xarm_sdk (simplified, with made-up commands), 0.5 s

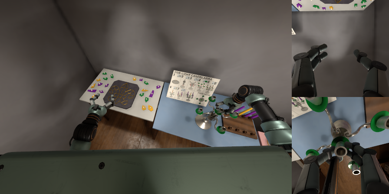R 413 -560 1025, 0 2 -100, -54 -84 -2, 20, tips 0 -19 145, 12 18 146, -12 17 146. L 451 242 1176, 96 -8 -25, 13 98 17, 68, tips 0 43 146, 12 -41 147, -12 -42 147. Base. Camera 121 -3 1683, 54 -1 -84, -2 -100 0
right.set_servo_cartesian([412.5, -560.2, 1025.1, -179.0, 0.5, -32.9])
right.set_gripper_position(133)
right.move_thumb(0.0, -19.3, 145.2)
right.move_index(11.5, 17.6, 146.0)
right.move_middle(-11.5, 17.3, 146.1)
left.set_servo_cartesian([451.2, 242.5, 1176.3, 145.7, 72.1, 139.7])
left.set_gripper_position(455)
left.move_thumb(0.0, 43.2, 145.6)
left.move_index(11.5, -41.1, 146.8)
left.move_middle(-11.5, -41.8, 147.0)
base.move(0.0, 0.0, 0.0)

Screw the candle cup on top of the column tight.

right.set_servo_cartesian([412.5, -560.2, 1024.7, -179.7, 0.7, -85.3])
right.set_gripper_position(34)
right.move_thumb(0.0, -8.3, 141.2)
right.move_index(11.5, 9.8, 143.8)
right.move_middle(-11.5, 10.1, 143.9)
left.set_servo_cartesian([451.2, 242.5, 1176.2, 145.7, 72.2, 139.7])
left.set_gripper_position(457)
left.move_thumb(0.0, 43.5, 145.5)
left.move_index(11.5, -41.4, 146.9)
left.move_middle(-11.5, -42.1, 147.0)
base.move(0.0, -0.1, 0.0)
